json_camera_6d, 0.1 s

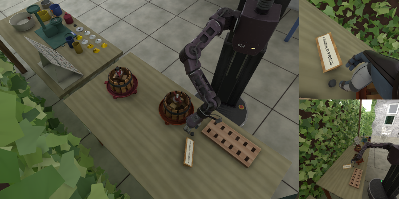R 231 161 1073, 6 55 83, -90 39 -19, 37, tips 13 15 104, 20 64 106, 5 64 106, -9 34 55, -18 33 50. Base. Camera 1082, -7 -55 -83
{"arm": {"position": [0.231, 0.161, 1.073], "rotation": [0.425, 0.741, -0.519, -0.903, 0.388, -0.185], "gripper": 0.037, "thumb": [0.013, 0.015, 0.104], "index": [0.020, 0.064, 0.106], "middle": [0.005, 0.064, 0.106], "ring": [-0.009, 0.034, 0.055], "little": [-0.018, 0.033, 0.050]}, "base": [0.000, 0.000, 0.000]}

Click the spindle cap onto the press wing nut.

{"arm": {"position": [0.244, 0.175, 1.103], "rotation": [0.425, 0.740, -0.522, -0.903, 0.390, -0.182], "gripper": 0.037, "thumb": [0.013, 0.015, 0.104], "index": [0.020, 0.064, 0.105], "middle": [0.005, 0.064, 0.106], "ring": [-0.009, 0.034, 0.056], "little": [-0.018, 0.033, 0.050]}, "base": [0.000, 0.000, 0.000]}
